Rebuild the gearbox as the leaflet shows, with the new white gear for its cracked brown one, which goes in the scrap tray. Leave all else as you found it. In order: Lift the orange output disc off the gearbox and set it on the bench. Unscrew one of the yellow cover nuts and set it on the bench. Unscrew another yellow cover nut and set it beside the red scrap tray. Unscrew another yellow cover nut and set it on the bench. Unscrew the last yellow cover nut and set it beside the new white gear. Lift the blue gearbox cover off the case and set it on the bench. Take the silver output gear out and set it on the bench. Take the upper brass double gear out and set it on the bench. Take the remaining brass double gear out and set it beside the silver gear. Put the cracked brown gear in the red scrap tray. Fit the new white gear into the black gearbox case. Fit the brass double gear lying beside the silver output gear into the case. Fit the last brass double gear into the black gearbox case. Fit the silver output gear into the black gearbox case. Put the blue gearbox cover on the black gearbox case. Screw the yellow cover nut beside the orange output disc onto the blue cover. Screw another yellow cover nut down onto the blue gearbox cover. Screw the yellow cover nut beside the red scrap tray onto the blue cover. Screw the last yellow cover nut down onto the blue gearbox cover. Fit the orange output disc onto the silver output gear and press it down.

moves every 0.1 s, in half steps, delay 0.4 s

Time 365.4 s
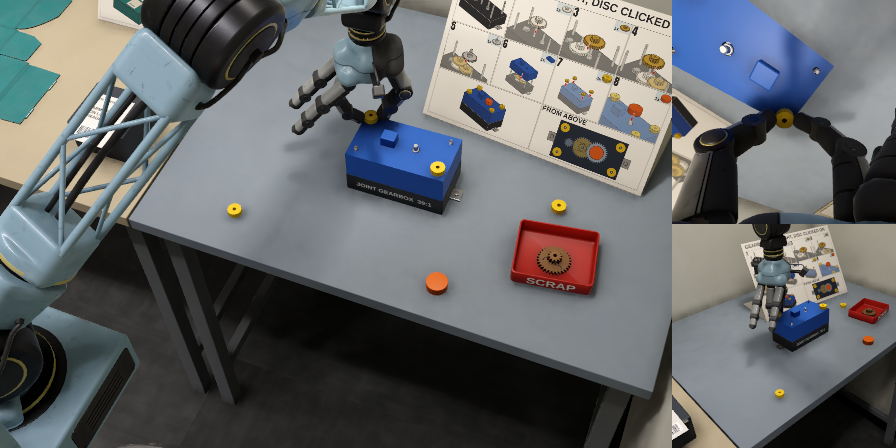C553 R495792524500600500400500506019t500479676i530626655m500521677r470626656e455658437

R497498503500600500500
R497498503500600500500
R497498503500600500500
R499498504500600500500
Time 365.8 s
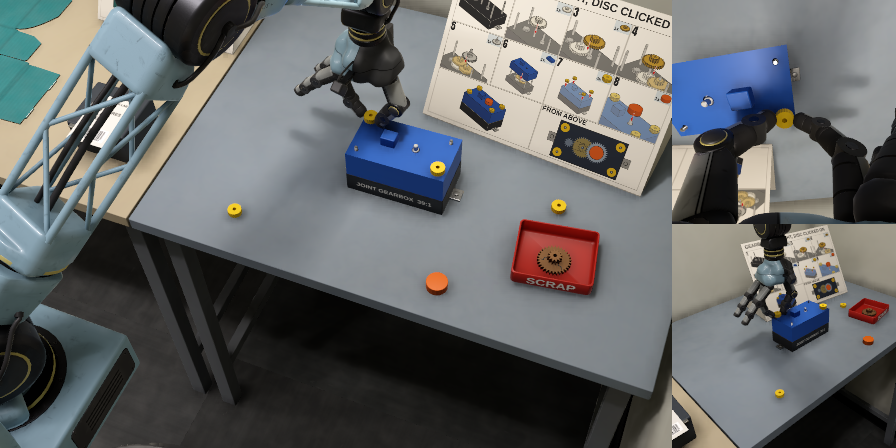C553 R495792524500600500429500571019t500479676i530626655m500521677r470626656e448655443

R499498504500600498500
R499498504499600498500
R499498504500600500500
R501498504500600500500
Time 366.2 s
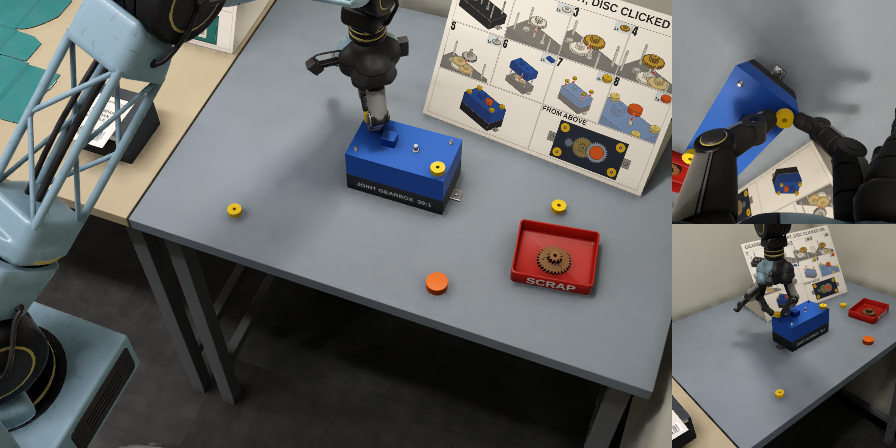C553 R495792524499600500496500600019t500479676i530626655m500521677r470626656e441653449

R501498504500600500500
R501498504500598500500
R501498502500598498500
R501498502500600498500
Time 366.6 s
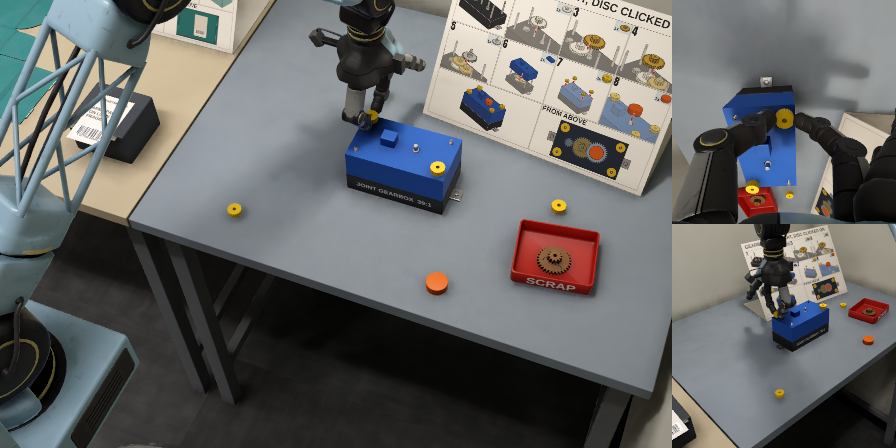C553 R495792524500600500564500577019t500479676i530626655m500521677r470626656e434653455

R501498502500600500500
R502498500500600500500
R502498500500600500500
R502498500500600500500
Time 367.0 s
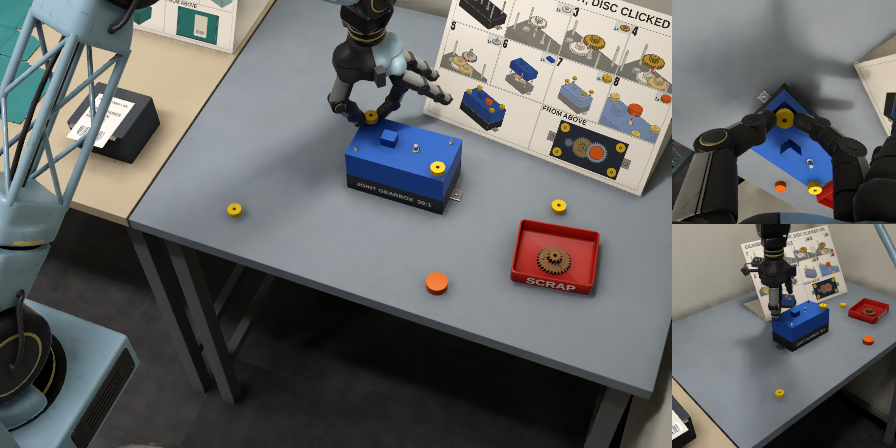C553 R495792524500600500599500514019t500479676i530626655m500521677r470626656e426653462

R502498499498598500500
R500498498498596500500
R500498498500596500500
R500498498500596500500
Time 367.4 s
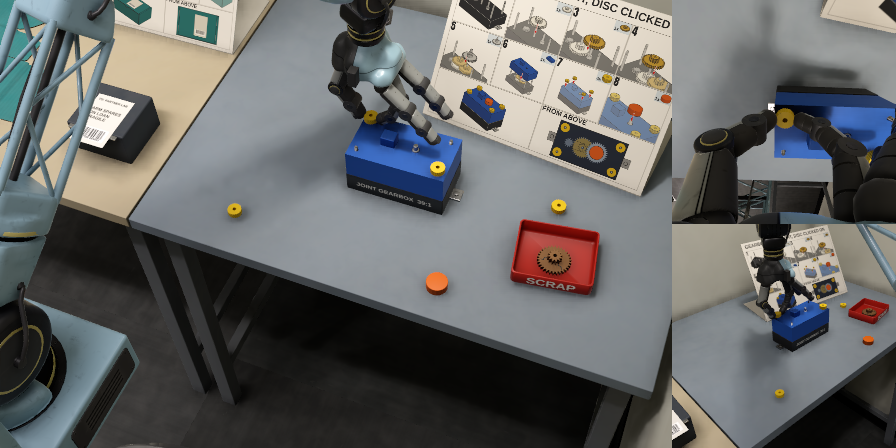C553 R495792524500600500582501443019t500479676i530626655m500522677r470626655e420655468

R499498498500594500500
R499498498500594500500
R499498498500594500500
R499498498498594500500
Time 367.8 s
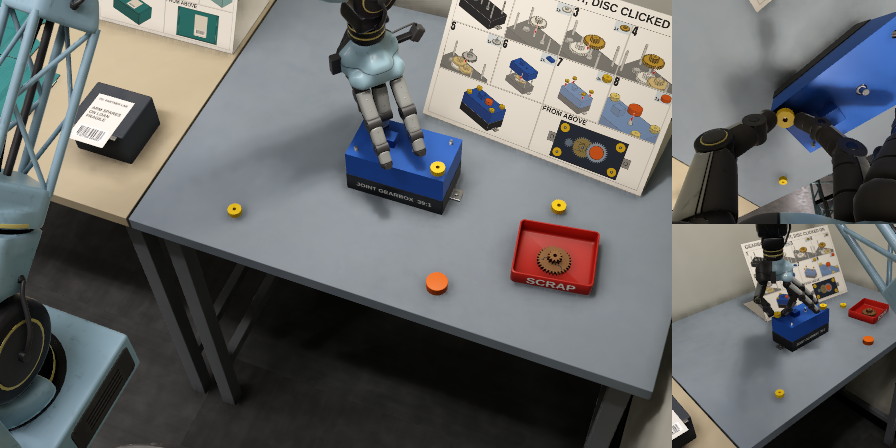C553 R495792524500600500524500403019t500479676i530626655m500522677r470626655e413658475

R496498499498594500500
R496498499500576500500
R496498499500540500500
hold
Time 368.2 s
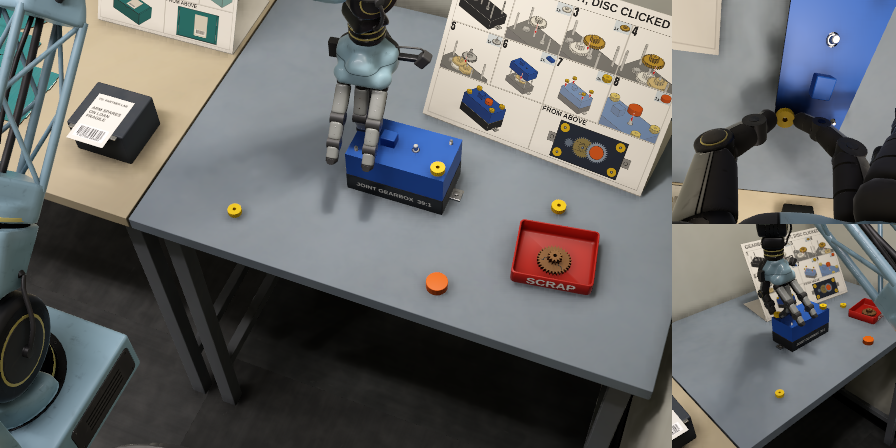C553 R496792524500600501455500411019t500479676i530626655m500522677r470626655e407662481

hold
hold
R494498499500512500500t500500501m500495499
R494498499500524500500t500501500m500499500
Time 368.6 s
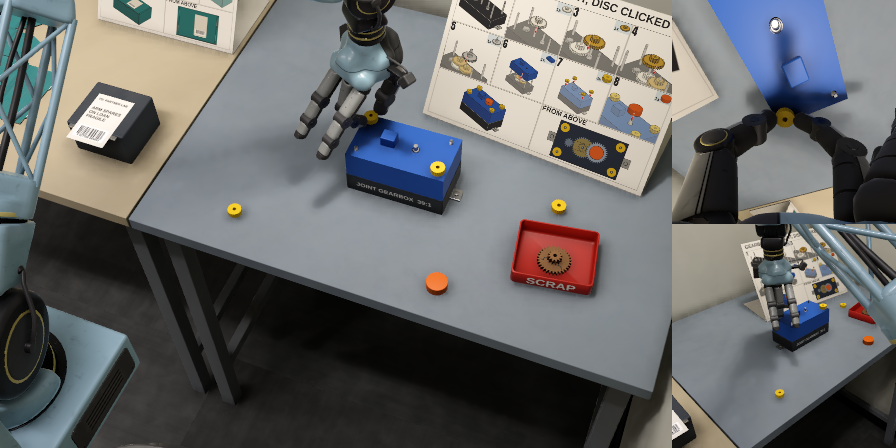C553 R496792524500600500421500439019t500479676i530626655m500522677r470626655e403665484

R496498499500522502500t500500499m500501500
R498500500t500501499e494508507
R498500500500470500500t500501499m500502500e503498497
R498500500500428500500t500500499m500502500
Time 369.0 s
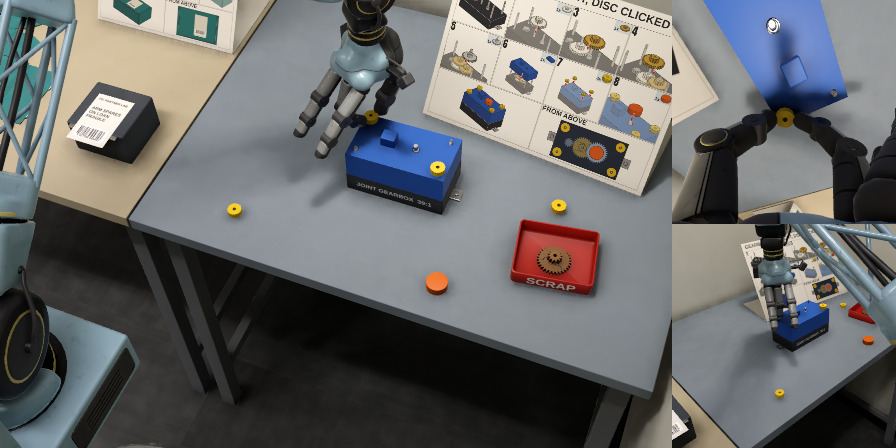C553 R495792524500600500417501444020t500478677i530626655m500521677r470626655e402665485

R500498498500408500500t500497499m500505500
R500500498500406500500t500497499m500503500
R498498500500406500500
R500494498500404500500t500496500
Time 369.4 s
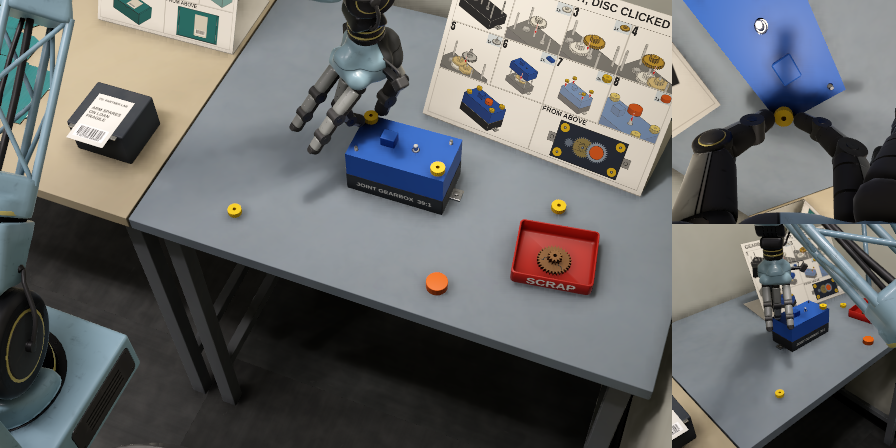C553 R495792524500600500422500437024t500476676i530626655m500523677r470626655e403665484

R502490499500404500500i500499501r500499501
R502492500500404500500
R502496500500404500500t500499500m500501501
R500498500502404500500i500499501
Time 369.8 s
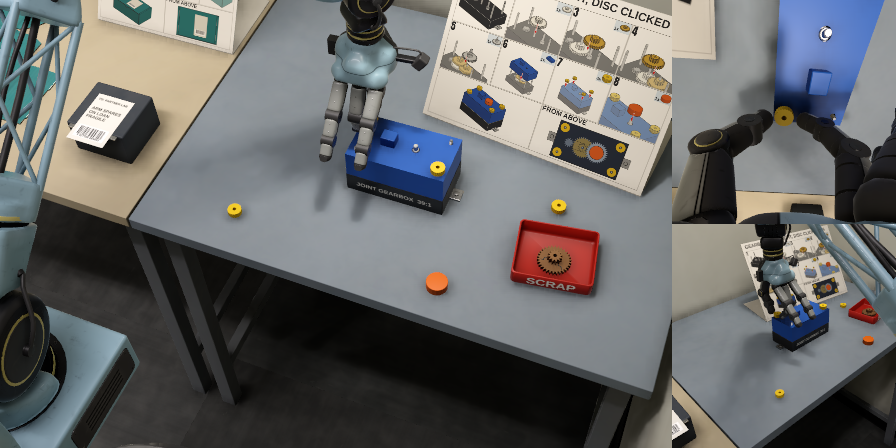C553 R495792524500600500482500402030t500473676i530626655m500526677r470626655e410660477

R500500500502404500500
R500500500500404500500
R500504500500404500500
R500508500500404500500
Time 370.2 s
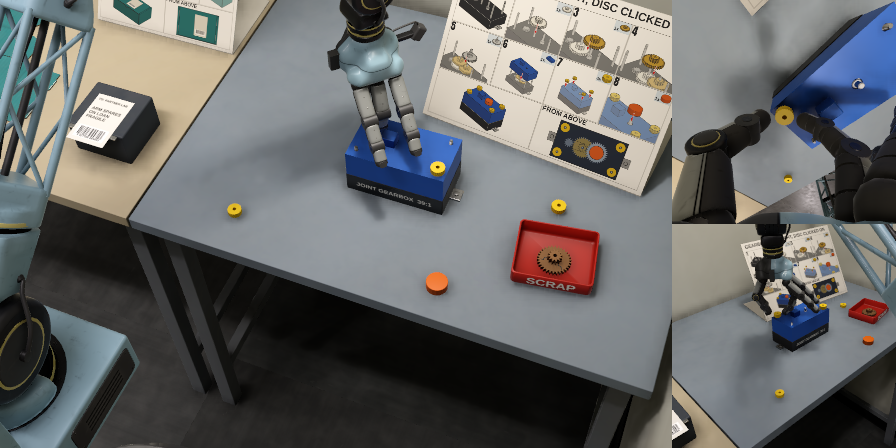C553 R495791524500600500552499414033t500471676i530625656m500527678r470625656e416656471

R502508500500404500500
R500504502500402502500
R500500500500404502500
R500498498500404500500
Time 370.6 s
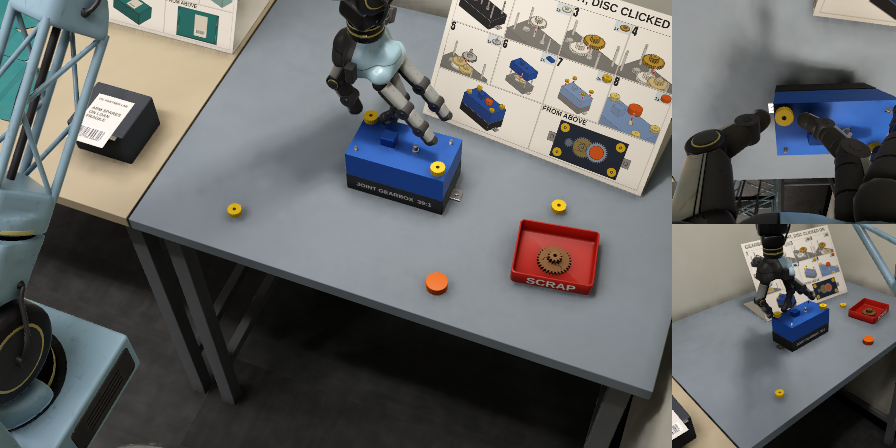C553 R495791524501600500595500470033t500471676i530625657m500527678r470625656e423654465

R500498500500404500500
R500500500500404500500
R500500500500404500500
R500498500500404502500
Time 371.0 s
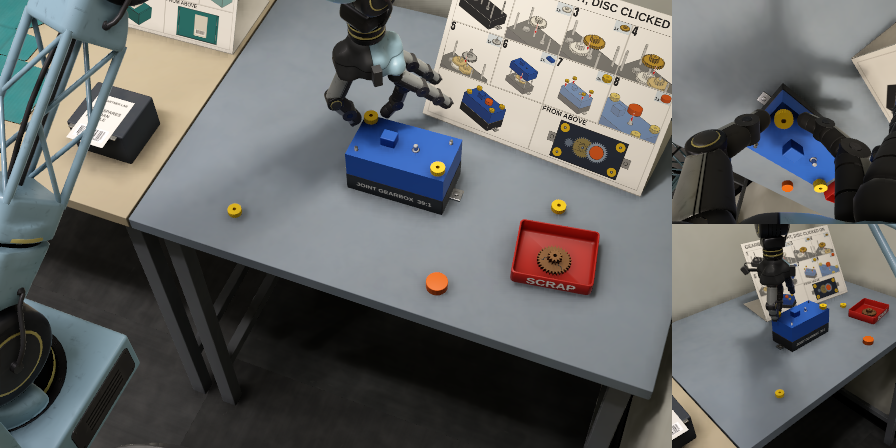C553 R496792524500600500591500541033t500471676i530625657m500527678r470625656e430653459

R500496500500404502500
R500494500500404500500
R498494500500404500500
R498496500500402502500
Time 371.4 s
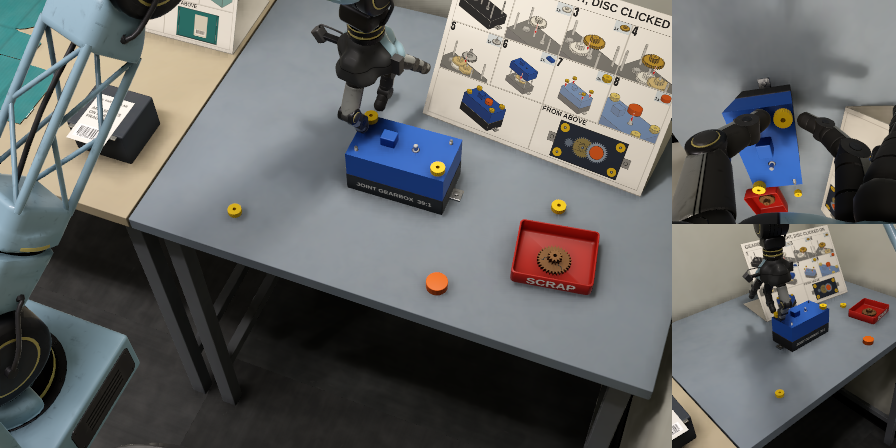C553 R495792524501600500540500591033t500471676i530625657m500527678r470625656e436653453

R500500498500402502500
R500500500500404500500
R498500500502404500500
R498504500500404500500
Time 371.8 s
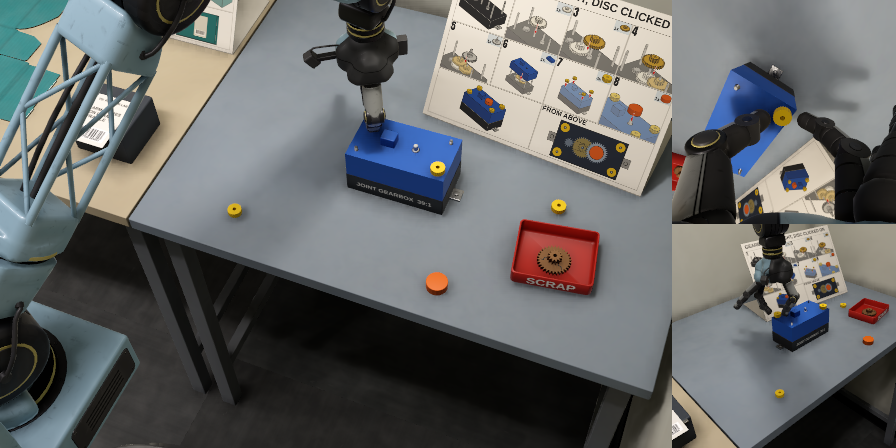C553 R495791524500600500469500595033t500471676i530625657m500527678r470625656e443653447

R500508498500404500500
R500508500500404502500
R500504498500404502500
R500502498500404500500
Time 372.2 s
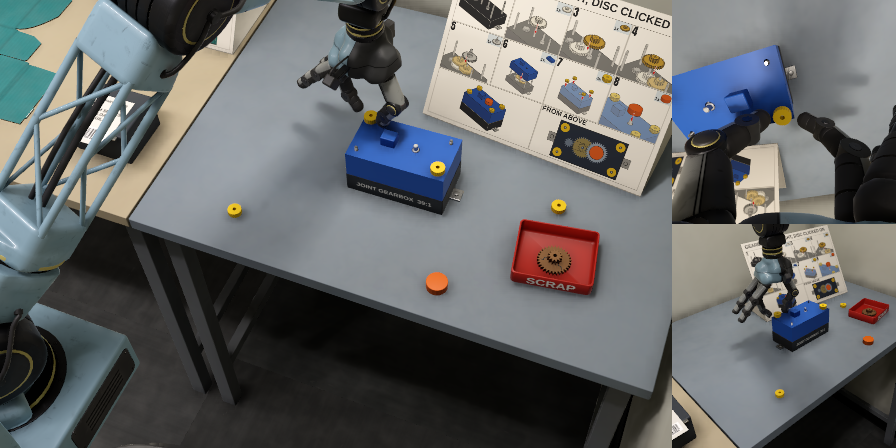C553 R495791524500600500414500551033t500471676i530625657m500527678r470625656e450655441

R500500500500406500500
R500500500500408500500
R500502498500408500500
R500500498500406500500
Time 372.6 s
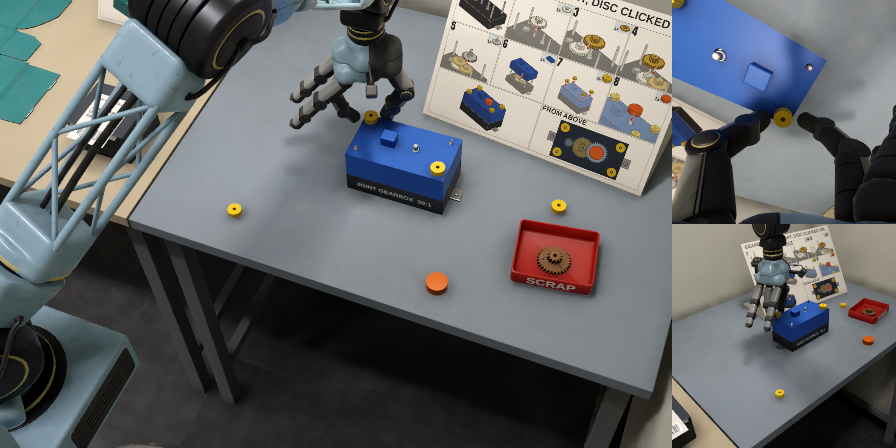C553 R495792524500600500402500481033t500471676i530625657m500527678r470625656e457659435

R500500500500418500500
R500502500500454502500
hold
hold
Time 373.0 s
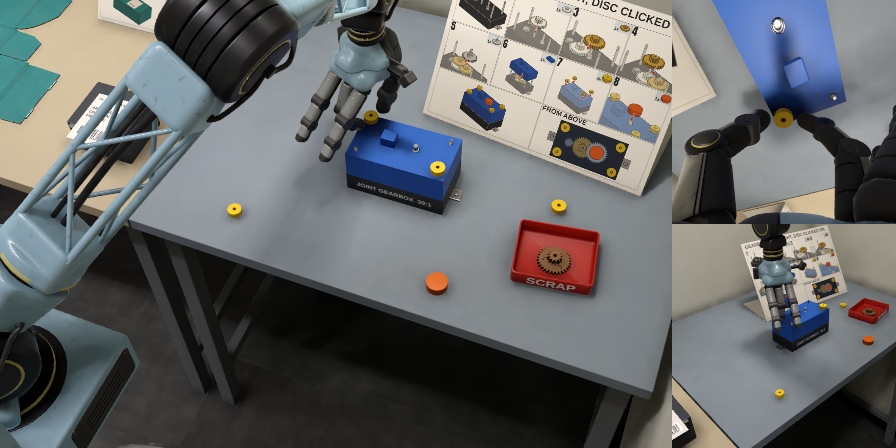C553 R495792524500600500438500422033t500471676i530625657m500527678r470625656e463663430

hold
Rt500506501i500502499m500497501r500501499
Rm500493498
Rt500506500m500493498
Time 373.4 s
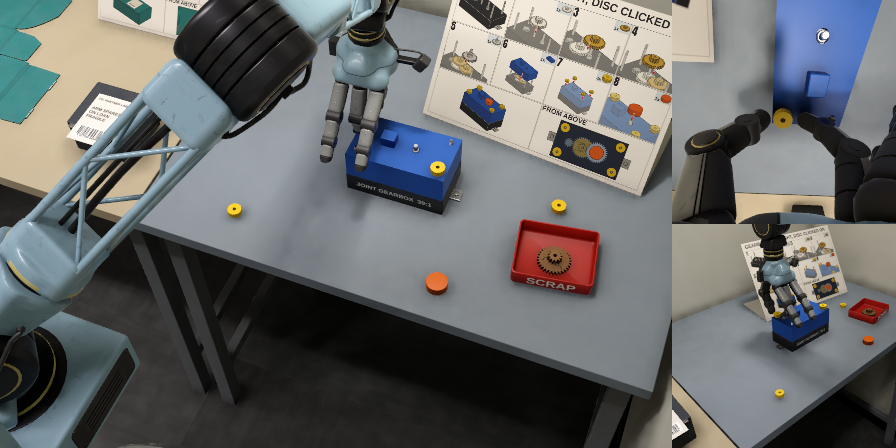C553 R495792524500600500463500407033t500471676i530625657m500527678r470625656e466665428

Rt500505500i500502498m500493498
Rt500508499i500502498m500493498
Rt500509498m500493497
Rt500511497i500502498m500493497
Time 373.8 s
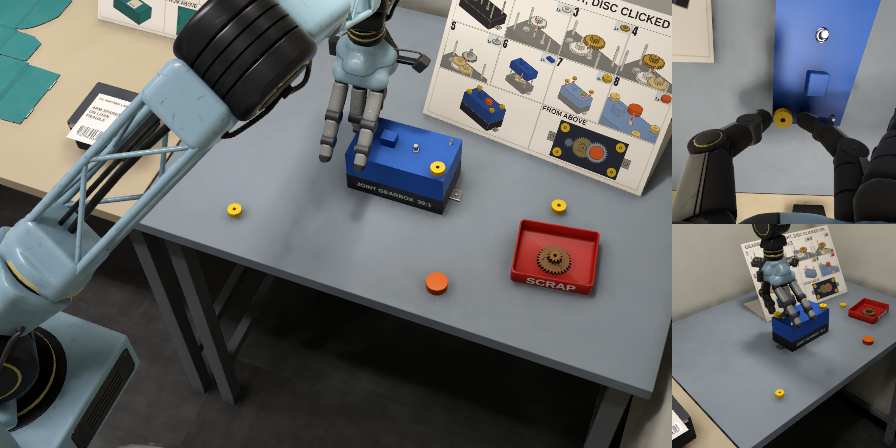C553 R495792524500600500463500407025t500475677i530626656m500523678r470626656e466665428

Rt500512496
Rt500513495m500493498
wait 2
R499498498500538500500e493492504
R499498498500578500500
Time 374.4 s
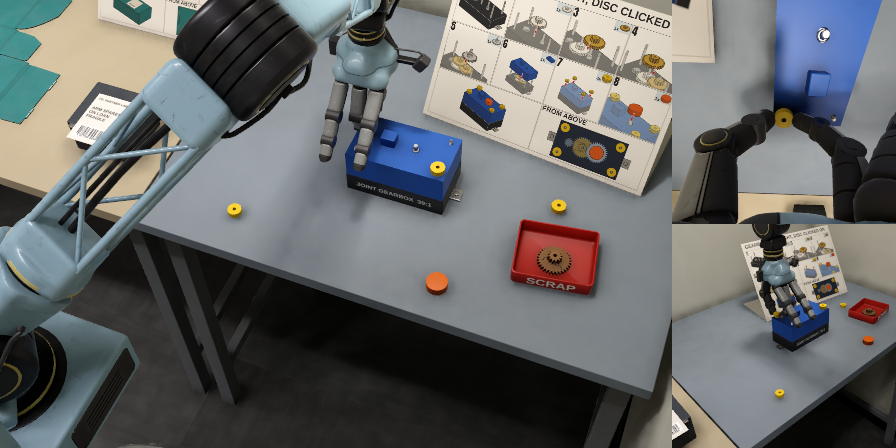C553 R495792524500600500463500407019t500478676i530628654m500521677r470626656e466665428

R499498498500594498500
R496498499500596498500
R496498499500596500500
R496498499500596500500
R496498499500596500500
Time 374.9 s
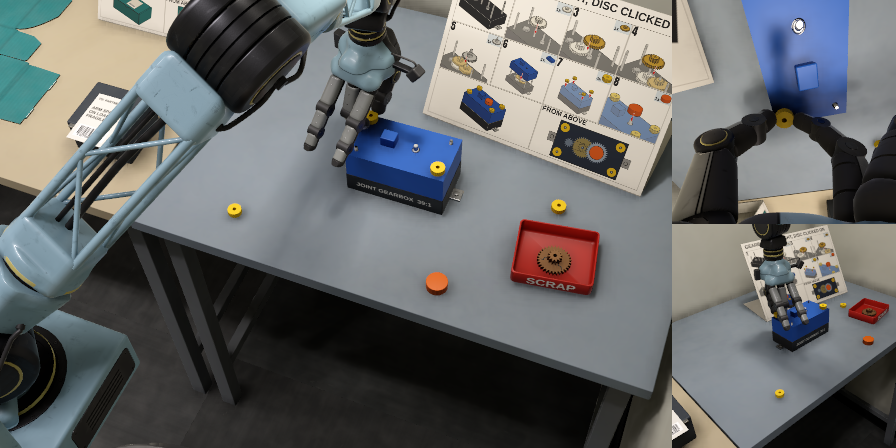C553 R495792524500600500426500433019t500479676i530628654m500521677r470626655e462662431

R496498501500596500500
R496498501500596500500
R496498501500596500500
R495498503500598500500
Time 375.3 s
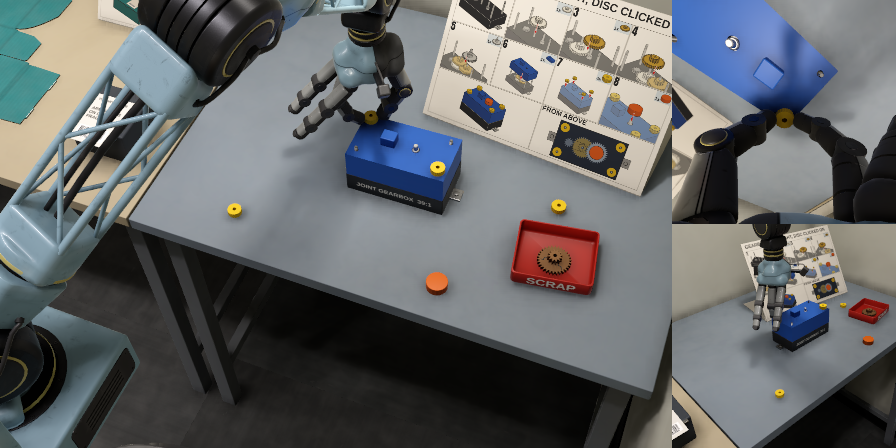C553 R495792524500600500400500497019t500479676i530628654m500521677r470626655e455658437

R497498503500600500500
R497498503500600500500
R497498503500600500500
R497498503500600500500
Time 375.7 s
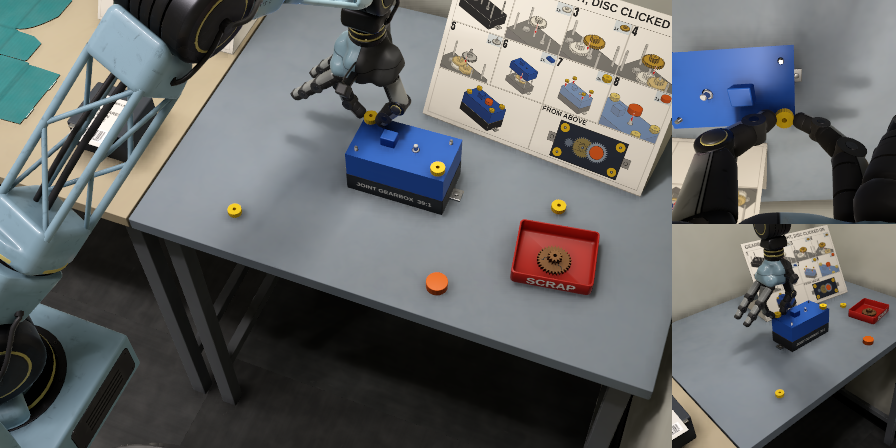C553 R496792524500600500423500564019t500479676i530628654m500521677r470626655e448655443

R497498503500600500500
R499498504500600500500
R499496506500600498500
R499496504500600498500
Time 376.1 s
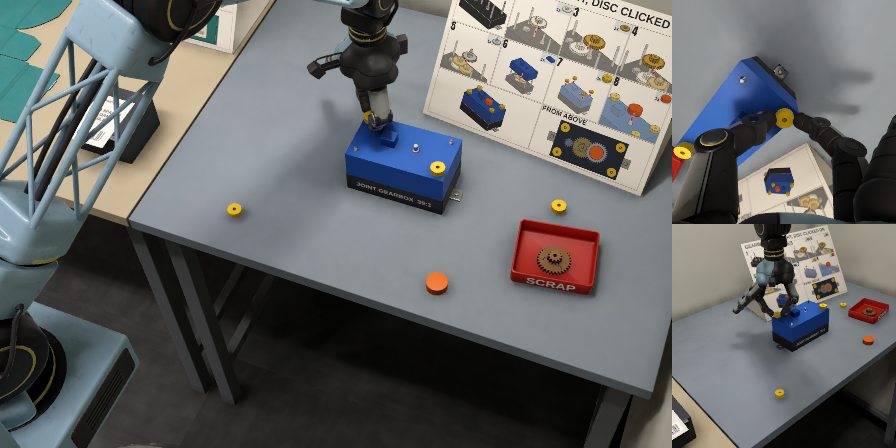C553 R495792524500600500486500599019t500479676i530628654m500521677r470626655e441654449

R499498504500600500500
R501498504500600500500
R501498504500598500500
R501496504500598500500
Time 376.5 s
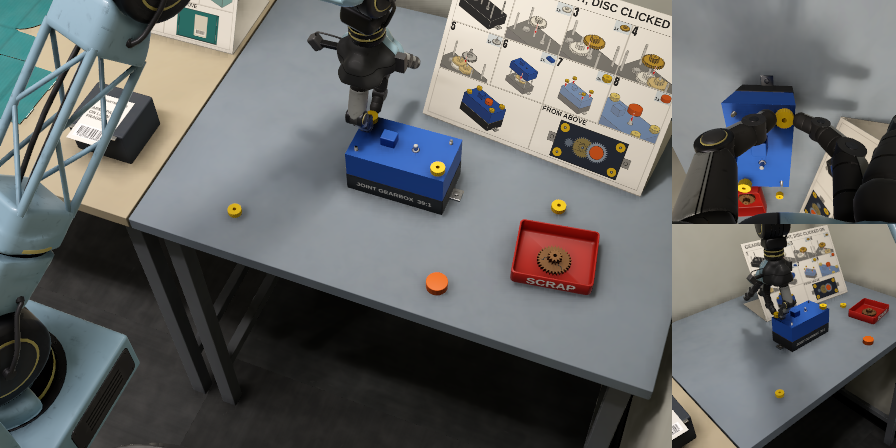C553 R495792524500600500557500582019t500479676i530628654m500521677r470626655e434653455

R501498502500600500500
R501498502500600498500
R501496502499600498500
R501496502500600500500
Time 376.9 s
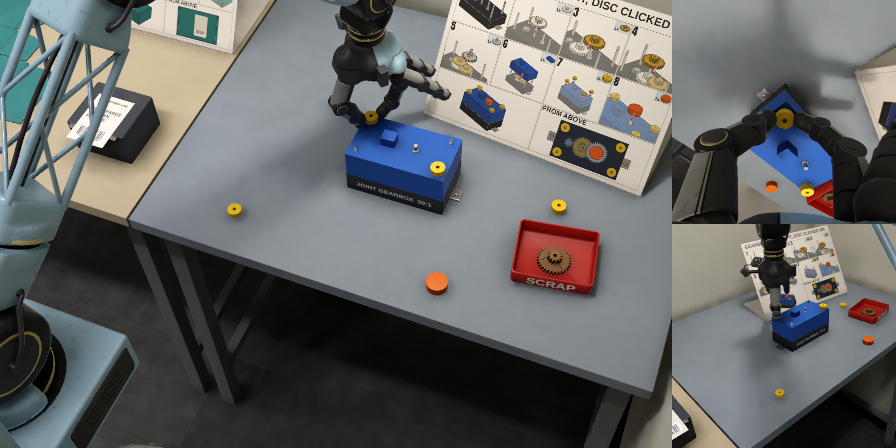C553 R495792524499600500597501523019t500479676i530628654m500521677r470626655e427654462

R502498500500600500500
R502498499500598500500
R500498500500596500500
R500496500500596500500
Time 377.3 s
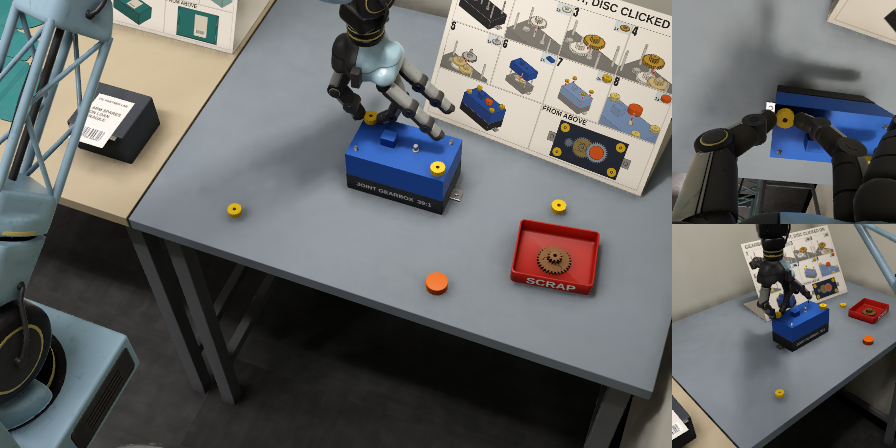C553 R495792524500600500587500451019t500480676i530628654m500522677r470626655e420655468

R500498498500596500500t500499500
R499498498500594500500
R499498498500594500500
R498498501498594500500t500502499
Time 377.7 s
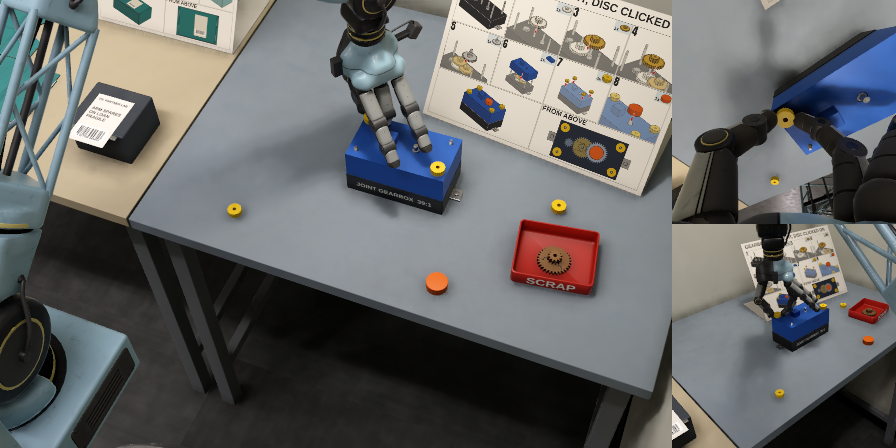C553 R495792524500600500533501406019t500480676i530628654m500522677r470626655e413658474

R497498503498594500500t500505498
R498498501500594500500t500508497
R500498502500576500500
R500500502500540500500t500503499
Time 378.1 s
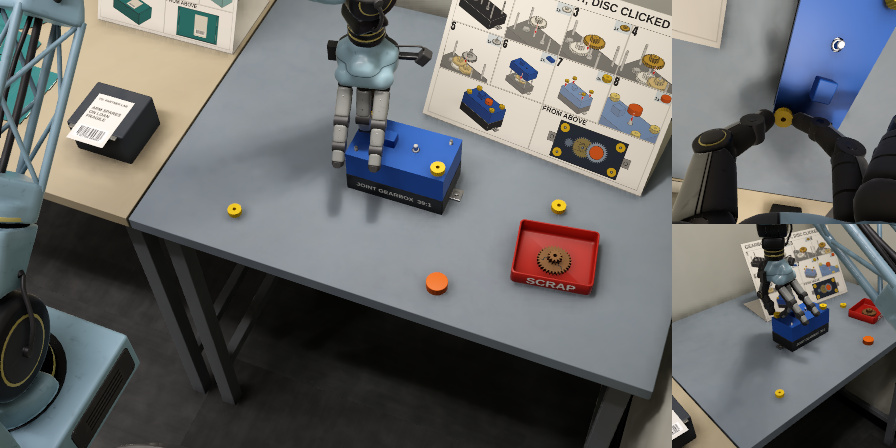C553 R495792524500600500463500407021t500476677i530628654m500520677r470626655e407662480

Rt500505499
R498498500t500507499
Rt500509498
R498498500500504500500t500505499m500496499
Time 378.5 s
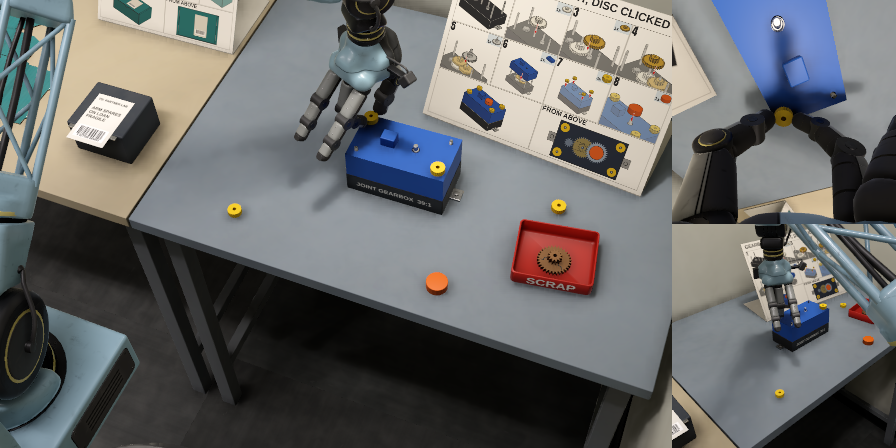C553 R495792524500600500421500438020t500477676i530628654m500520677r470626655e402666485

R498500500500518500500t500500499m500499500
R498500500500524500500t500499500m500501500
R498498500500520500500t500499500
R500498500500496500500t500499500m500501500
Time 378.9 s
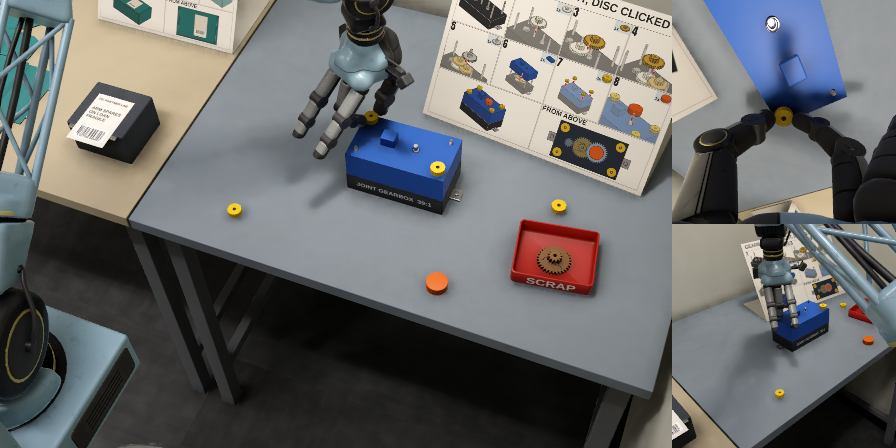C553 R495792524500600500420500440020t500477677i530628654m500520677r470626655e402666485

R500500500500452500500t500499500m500501500
R500500498500418500500t500495499m500504500
R503498497500406500500t500495499
R500500498500406500500i500499501
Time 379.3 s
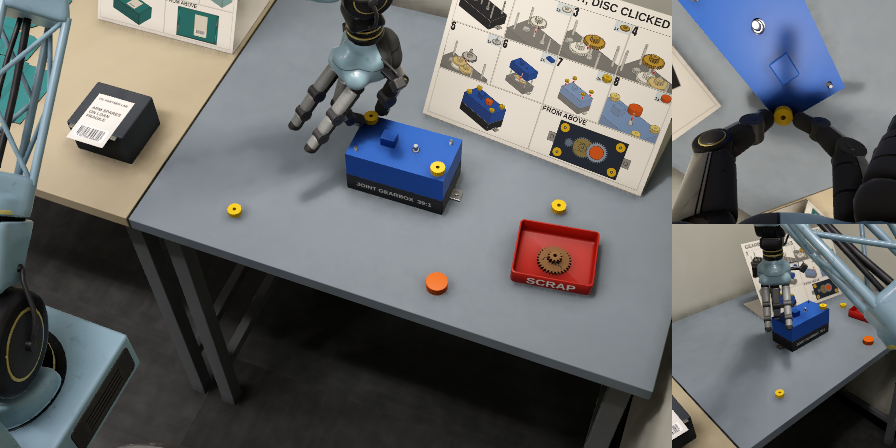C553 R495792524500600500414500448023t500475677i530628654m500521677r470626655e401667486

R500498500500406500500i500498502m500502500r500499501
R500492500500406500500m500502501
R502488500500404500500t500501500i500498502
R502492500500404500500t500501500
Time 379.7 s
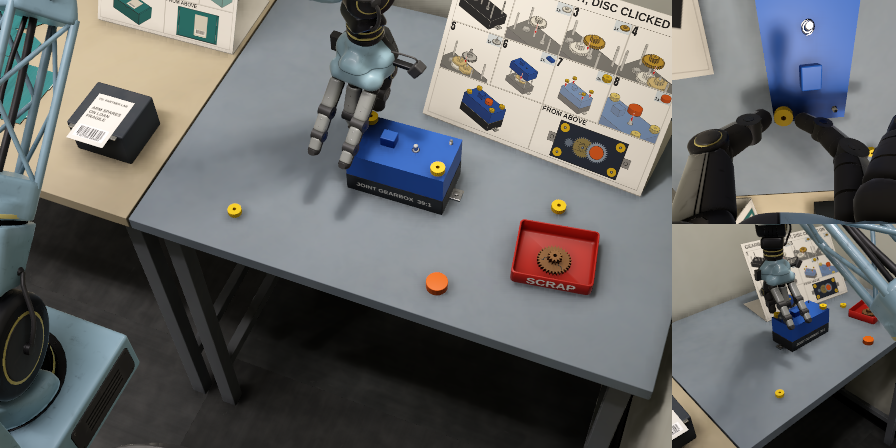C553 R495792524500600500455500411030t500471676i530628654m500525677r470626655e405663482

R502498500500404500500
R500500500500404500500i500499501
R500500500500402500500
R500500500500402500500
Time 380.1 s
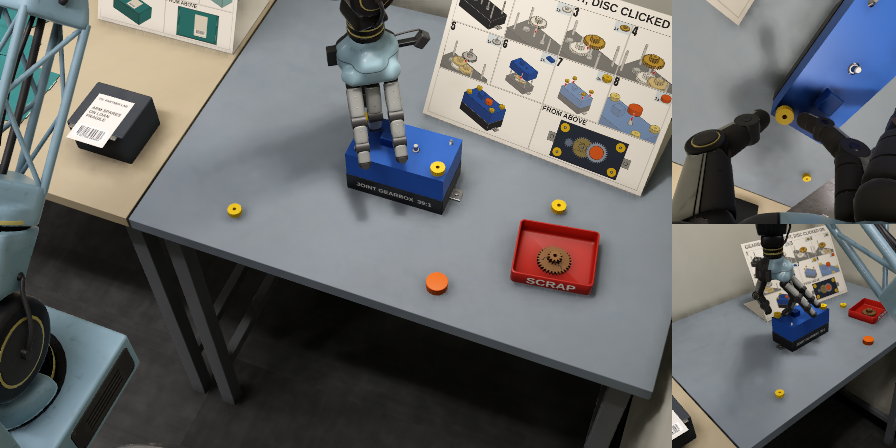C553 R495791524500600500525500403033t500470676i530626656m500527678r470625656e411658475

R500504500500404500500
R500508500500404502500
R500508500500404502500
R502504500502404500500
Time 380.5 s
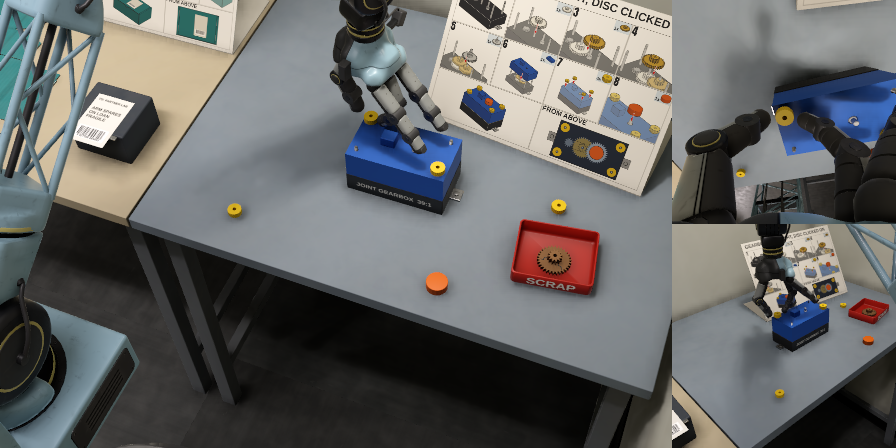C553 R495791524501600500588499452033t500471676i530625657m500527678r470625656e420654468

R500500500502404500500
R500498500500404500500
R500498500500404500500
R500500500500404500500
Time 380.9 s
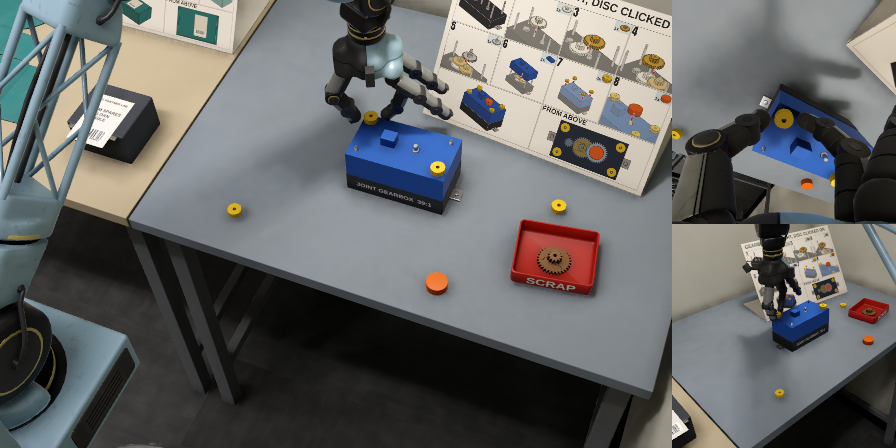C553 R495792524500600500597500523033t500471676i530625657m500527678r470625656e427654462

R500500500500404500500
R500498500500404500500
R498494500500404500500
R499492498500404502500
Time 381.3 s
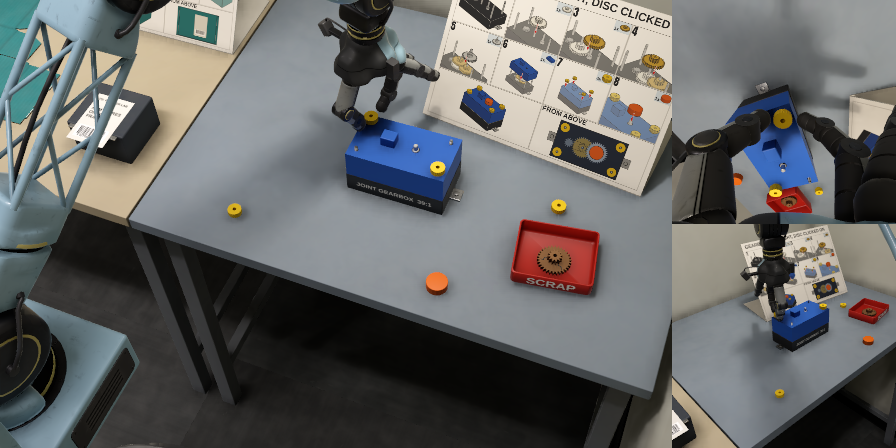C553 R495792524500600500565500576033t500471676i530625657m500527678r470625656e432653457

R500496500500404502500
R500500500500404500500
R500500500500402500500
R499500498500402500500
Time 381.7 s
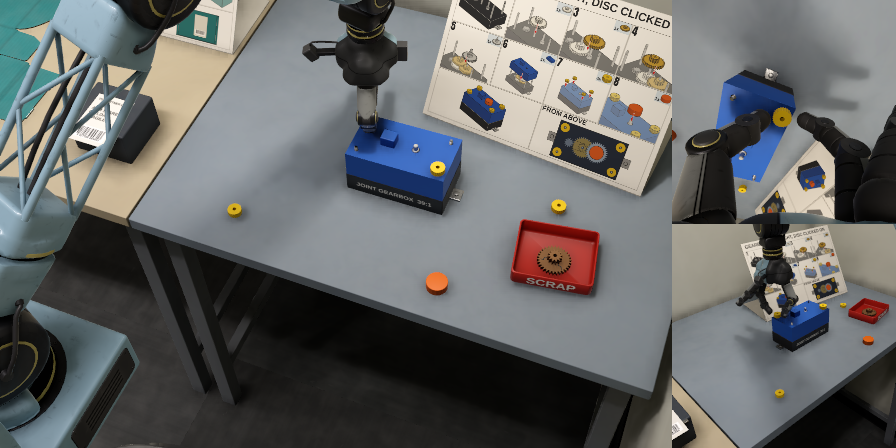C553 R495791525500600500489500599033t500471676i530625657m500527678r470625656e440653449

R500502498500404500500
R500506500500404500500
R500508500500404500500
R500506498500404500500
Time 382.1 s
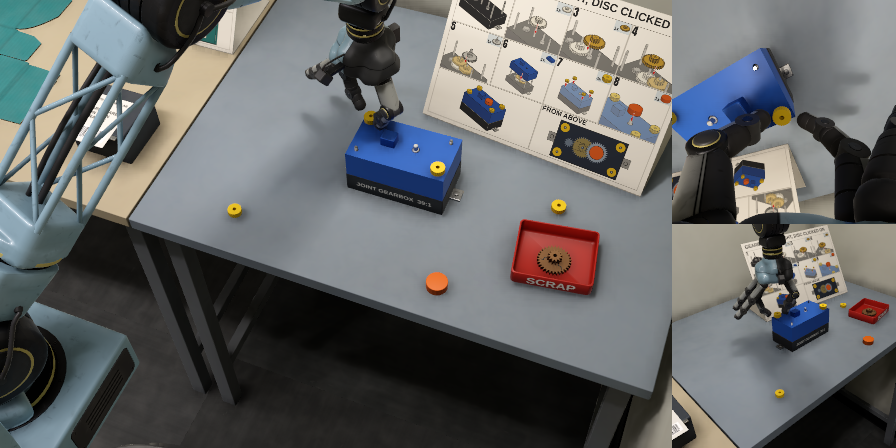C553 R495791524500600500425500567033t500471676i530625657m500527678r470625656e447654443

R499500498500404500500
R498500500500404502500
R500502500500406502500
R502502499500408500500
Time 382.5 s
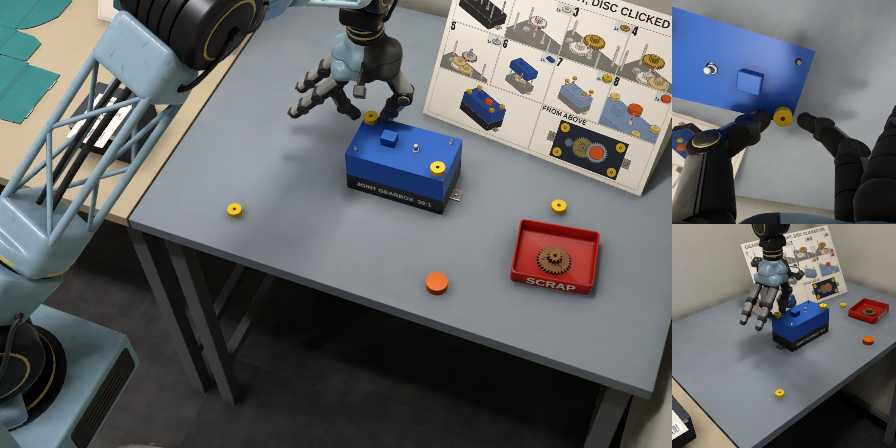C553 R495792524500600500400500500033t500471676i530625657m500527678r470625656e454657438

R500502498500408500500
R500500500500408500500e535526471
R500500500500432500500
R500500498500470500500
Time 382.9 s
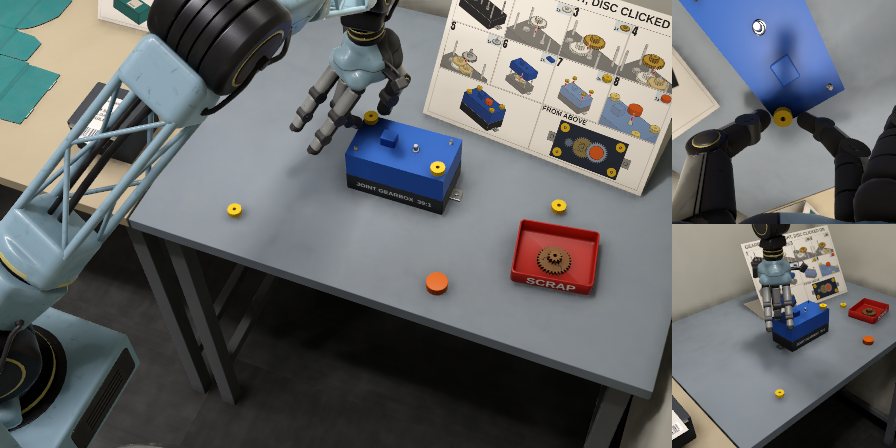C553 R495792524500600500424500435033t500471676i530625657m500527678r470625656e461661432

hold
R500502500500500500500
hold
Rt500501500m500499500
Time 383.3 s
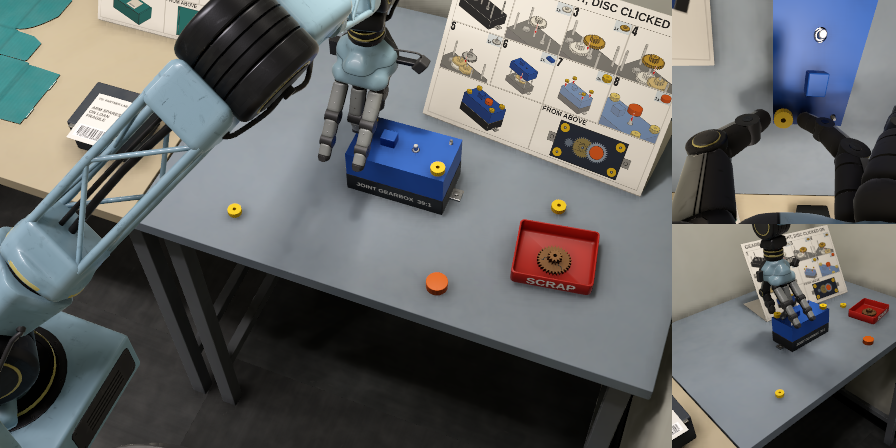C553 R495792524500600500463500407033t500471676i530625657m500527678r470625656e466665428

Rt500504500m500496500
Rt500505500m500495500e510506492
Rt500505500m500495500
Rt500505500m500495500
Rt500501500m500495500
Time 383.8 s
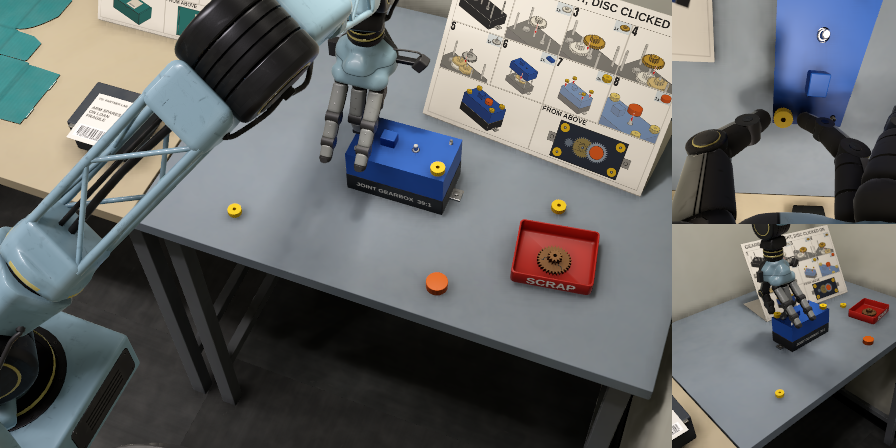C553 R495792524500600500463500407032t500471676i530625657m500527678r470625656e466665428

Rm500495500
Rt500504499m500495498r500499501
Rt500511496i500496503m500487494r500494505
Rt500516494i500492507m500479491r500493506
